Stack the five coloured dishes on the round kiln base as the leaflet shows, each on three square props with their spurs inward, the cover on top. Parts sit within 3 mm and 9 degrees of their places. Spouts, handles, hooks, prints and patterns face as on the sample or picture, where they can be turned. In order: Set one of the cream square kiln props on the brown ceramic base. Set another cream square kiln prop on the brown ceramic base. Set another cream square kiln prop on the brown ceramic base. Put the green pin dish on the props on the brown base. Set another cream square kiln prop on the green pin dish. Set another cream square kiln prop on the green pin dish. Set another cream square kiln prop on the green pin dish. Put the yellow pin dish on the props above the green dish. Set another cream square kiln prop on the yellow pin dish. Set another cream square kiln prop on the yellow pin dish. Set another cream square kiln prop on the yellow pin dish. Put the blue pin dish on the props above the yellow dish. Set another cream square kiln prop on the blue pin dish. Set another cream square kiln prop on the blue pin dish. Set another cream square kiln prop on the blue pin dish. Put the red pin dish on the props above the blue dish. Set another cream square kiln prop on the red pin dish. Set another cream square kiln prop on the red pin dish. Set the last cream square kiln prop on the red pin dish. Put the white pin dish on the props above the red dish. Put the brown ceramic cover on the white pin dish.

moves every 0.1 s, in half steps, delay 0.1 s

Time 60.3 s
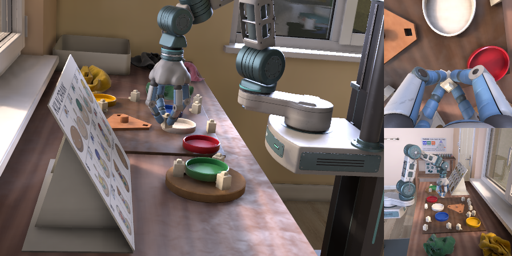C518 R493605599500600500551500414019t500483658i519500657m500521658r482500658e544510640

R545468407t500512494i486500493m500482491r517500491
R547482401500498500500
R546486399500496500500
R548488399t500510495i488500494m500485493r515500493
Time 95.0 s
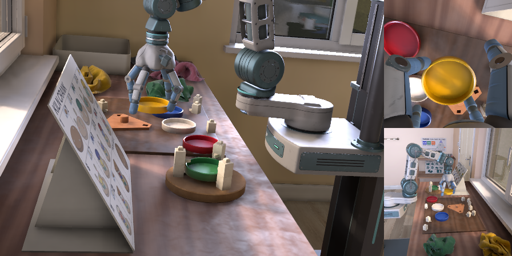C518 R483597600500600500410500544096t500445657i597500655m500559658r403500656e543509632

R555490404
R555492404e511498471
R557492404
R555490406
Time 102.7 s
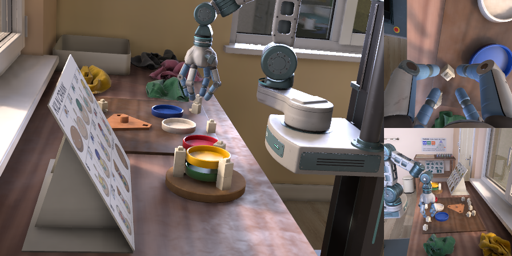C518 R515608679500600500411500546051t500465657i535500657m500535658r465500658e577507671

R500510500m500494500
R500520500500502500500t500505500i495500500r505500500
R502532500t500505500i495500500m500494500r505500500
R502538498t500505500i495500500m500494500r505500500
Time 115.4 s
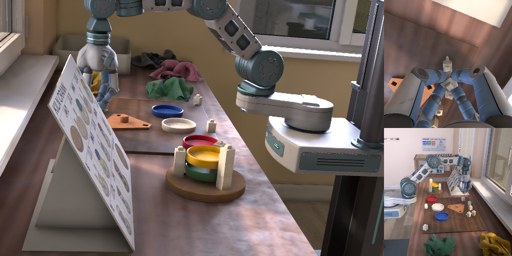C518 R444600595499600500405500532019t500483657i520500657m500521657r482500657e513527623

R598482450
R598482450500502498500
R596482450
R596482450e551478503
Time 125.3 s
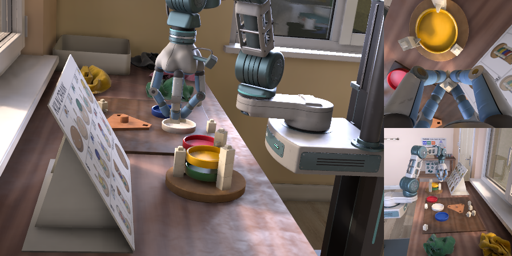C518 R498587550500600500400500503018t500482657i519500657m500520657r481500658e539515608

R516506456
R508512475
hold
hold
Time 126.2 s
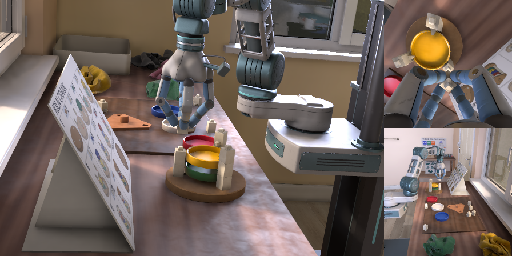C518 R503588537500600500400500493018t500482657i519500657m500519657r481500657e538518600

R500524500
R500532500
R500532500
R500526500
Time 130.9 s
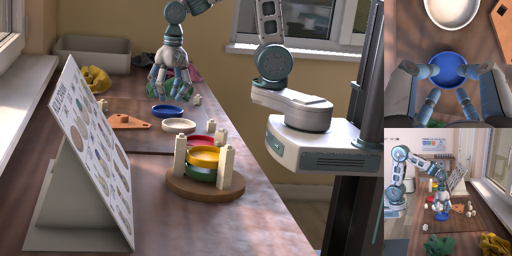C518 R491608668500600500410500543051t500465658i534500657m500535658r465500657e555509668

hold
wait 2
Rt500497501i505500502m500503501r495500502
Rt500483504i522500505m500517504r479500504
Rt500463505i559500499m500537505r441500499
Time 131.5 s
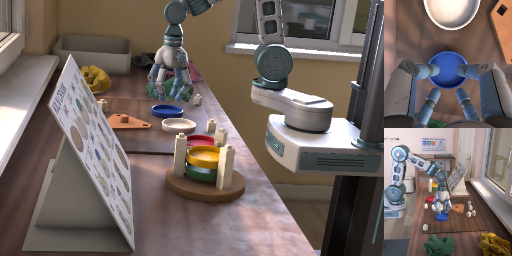C518 R491608668500600500410500543052t500464658i535500657m500535658r464500658e555509668

Rt500451500i574500487m500546501r427500487
Rt500462496i560500482m500543496r440500482
Rt500477495
Rt500491497i514500490m500514496r486500490
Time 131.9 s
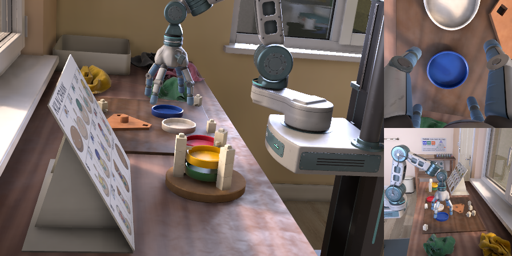C518 R491608668500600500410500543145t500416661i604500653m500579661r396500653e555509668

Ri512500490r489500491
hold
R500508500t500511500i506500495m500489500r494500495
R500520500t500512500
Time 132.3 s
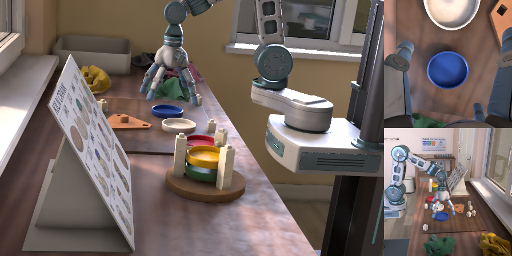C518 R491608668500600500410500543161t500407658i622500640m500593658r379500640e555509668

R502534498t500511499m500489499
R502546498t500510499m500490499e478510506
R502548498t500511500m500489500
R500538500t500512500m500488500
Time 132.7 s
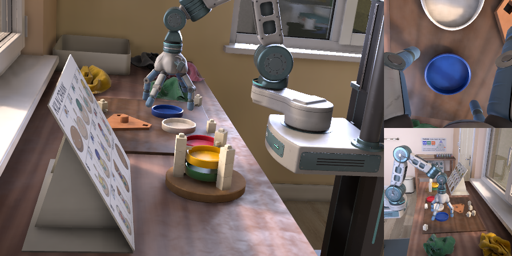C518 R491613668500600500410500543142t500420657i624500638m500581658r377500638e552510668

R500522500t500512500m500488500
Rt500512500m500489500
Rt500512500m500488500
Rt500512500m500488500
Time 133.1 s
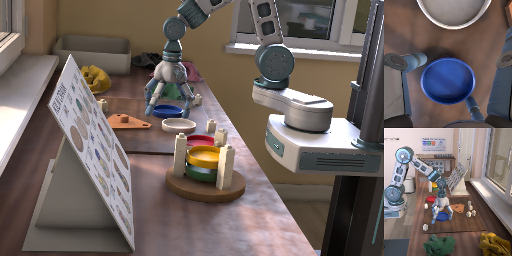C518 R491620668500600500410500543113t500435657i624500638m500567658r376500638e549511668

Rt500501500m500488500
Rt500501500i499500501m500497500r500500501
R500496500t500505499i497500503m500492499r503500503
R500488500t500510499i493500506m500490499r507500506
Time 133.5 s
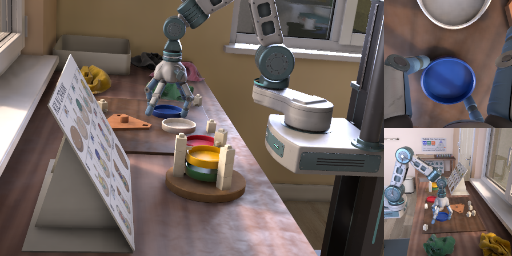C518 R491620668500600500410500543098t500441658i624500638m500558658r376500638e549511668

R500470498i493500506m500489499
R500450496t500510499i493500506m500486498r507500505
R504436481i493500505r507500505
R510432455i493500505r507500505
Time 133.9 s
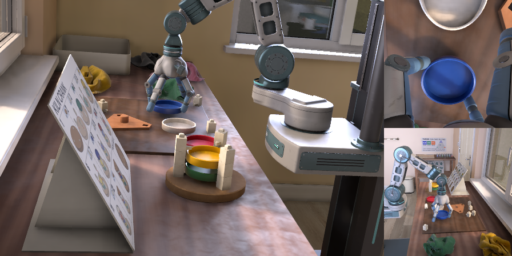C518 R491614667499600500410499543096t500444657i617500644m500559658r383500644e552510668

R517440424i493500505r507500505
R521456404i493500505r507500505
R522470395i493500504r507500504
R522480393i496500502r507500504
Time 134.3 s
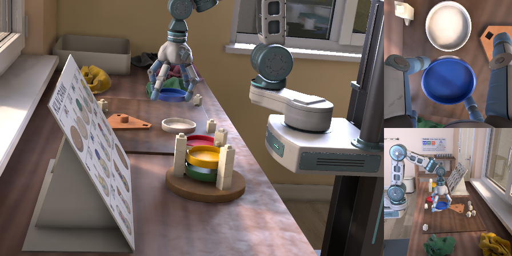C518 R494602653499600500410499544096t500444657i609500650m500559657r391500650e560507664

R523482391r507500504
R523484391i496500502r507500504
R523484391
R523484391i495500503r503500501
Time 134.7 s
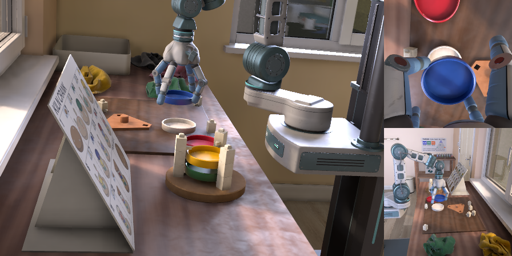C518 R498598634499600501410499544096t500444657i605500652m500559657r398500654e561507659

R523482391
R524482393
R522482393
R523482391e471504455
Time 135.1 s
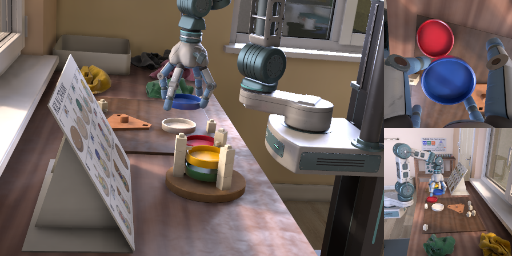C518 R504595608499600501410499544096t500444657i600500655m500559657r402500656e558507651

R523482391
R524484393
R523484391
R523484391
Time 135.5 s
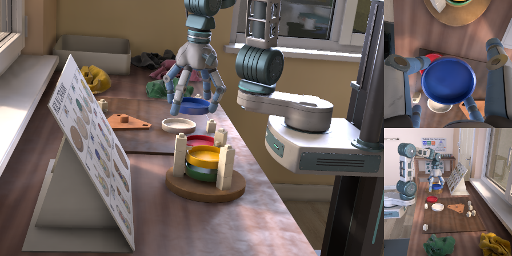C518 R509591585499600501410499544096t500444657i599500655m500559657r402500656e552508640

R522482393
R522482393
R524484393
R524486395
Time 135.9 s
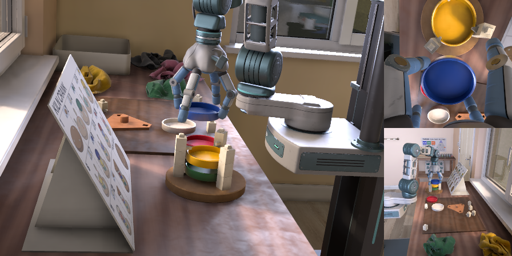C518 R513588565500600501410499544096t500444657i599500655m500559657r402500656e548509624

R521490406
R516498422
R511506447
R507510469
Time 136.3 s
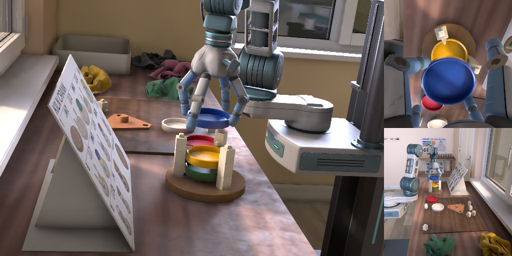C518 R518586543500600501410499543096t500444657i599500655m500559657r402500656e547512608

R503510486
hold
hold
hold
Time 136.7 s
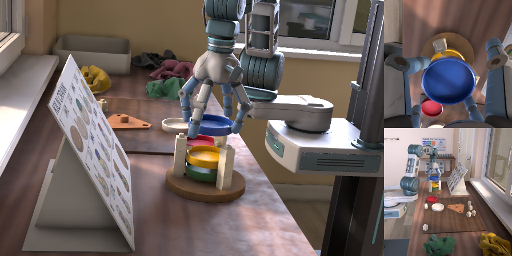C518 R519588538500600500410499543096t500444657i599500655m500559657r402500656e546513604

R502504502
R502512500
R500520500
R500524500
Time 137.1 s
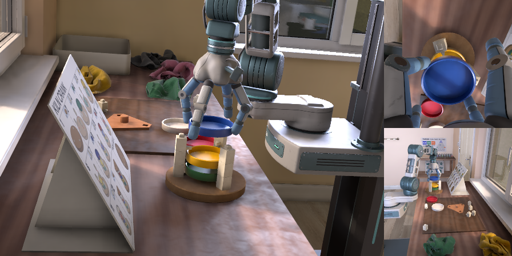C518 R519589538500600500410500543096t500444657i599500655m500559657r402500656e546513604

R500524500
R500522500
R500522502
R500522502
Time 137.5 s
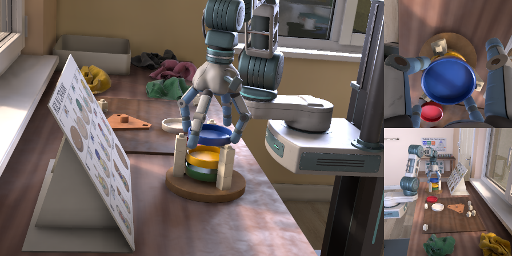C518 R519594538500600500410499543096t500444657i599500655m500559657r402500656e546514603

R500520500
R500516500
R500508500
hold
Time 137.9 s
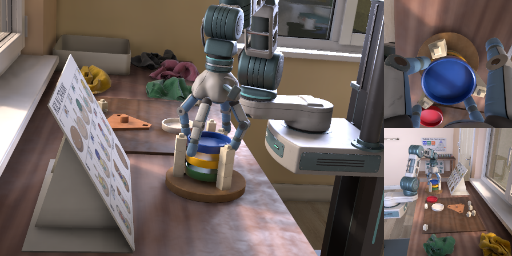C518 R519598538500600500410500543096t500444657i599500655m500559657r402500656e545514603

hold
R500500500i501500499m500487499
Rt500498501i504500497m500498501r496500498
Rt500473500i511500493m500524500r488500493
Rt500449491i518500488m500546492r481500487
Rt500445484i518500487m500551486r480500486
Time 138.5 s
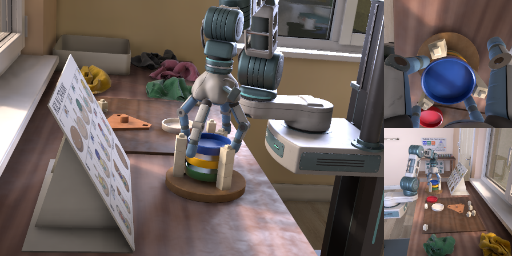C518 R519599538500600500410500543107t500437658i603500653m500563659r399500654e545514603

Rt500466485i513500490m500543481r486500489
Rt500482489
Rt500492494
hold
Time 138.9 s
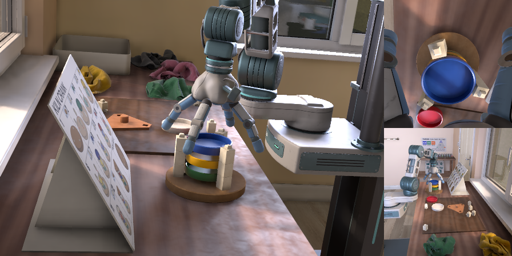C518 R519599538500600500410500543161t500384644i620500641m500614645r380500641e545514603

R500498500t500506503i493500504m500493504r507500504
R500490502t500513508i487500508m500487509r513500509
R503478506t500512508m500487509r513500509
R504458516t500512508i490500507m500489508r511500508
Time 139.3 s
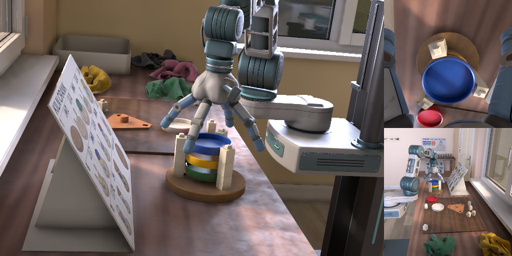C518 R519598538500600500410500543161t500385644i616500644m500615644r386500644e545514603

R505446530t500513509i488500508m500488508r514500509
R506458562500496498500t500512508i487500509m500486509r514500508
R507480594500488498500t500512506i486500508m500486507r514500506
R507500612500482500500t500513503i487500505m500486504r513500503
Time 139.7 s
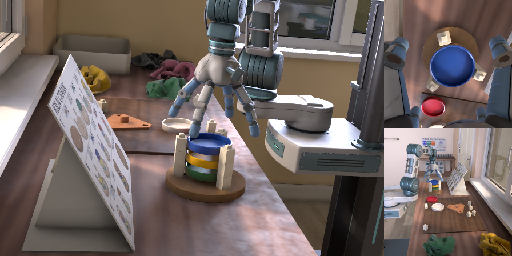C518 R520589545500600500409500542161t500401655i602500653m500601654r402500655e548511611

R507514614502478500500t500512501i486500502m500486501r511500501
R507522612502476500500t500512500i488500500m500488500r512500500
R507524612502476500500t500511500i489500500m500489500r511500500
R507522614502476498500t500512500i489500500m500489500r511500500
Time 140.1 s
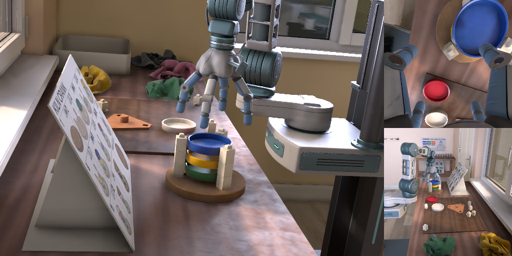C518 R522591568499600500404500528148t500417658i585500658m500583658r417500658e552508632

R507522612502476498500t500512500i488500500m500489500r511500500
R505522612500476500500t500512500i489500500m500489500r510500500
R507522612500476500500t500512500i489500500m500489500r510500500
R507522612502478500500t500512500i489500500m500489500r510500500
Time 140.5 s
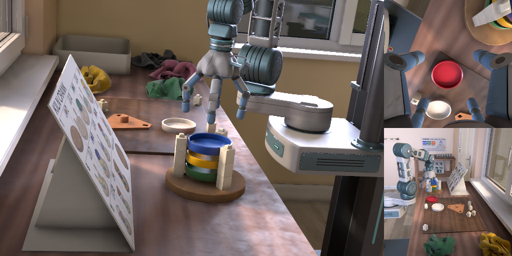C518 R523596592500600499401500510120t500432658i572500658m500571658r430500658e560507650

R507524612502478500500t500512500i489500500m500489500r511500500e541502568
R505524612502476500500t500512500i489500500m500489500r511500500
R507524610502478498500t500512500i488500500m500489500r511500500
R505526592502484500500t500512500i488500500m500488500r512500500e538498538
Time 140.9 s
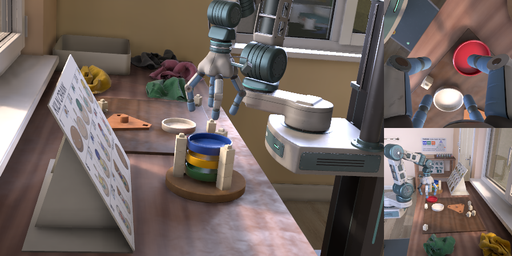C518 R525601616499600500400499493092t500447658i559500658m500558658r442500658e569508666

R505528574502492500500t500512500i488500500m500488500r512500500e525494526
R505526548t500507500i488500500m500487500r513500500
R500520522500500500500t500506500i487500500m500487500r513500500
R499512508t500503499i496500499m500496499r504500499
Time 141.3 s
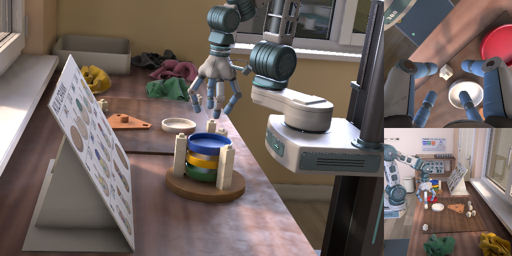C518 R526607632500600500401500485064t500461658i546500658m500544658r456500658e575507671

Rt500508498i493500498m500493497r508500497
R500500500t500501499i497500499m500497499r503500499
Rt500503499i493500498m500492498r508500498
Rt500498501i498500501m500500501r500500501
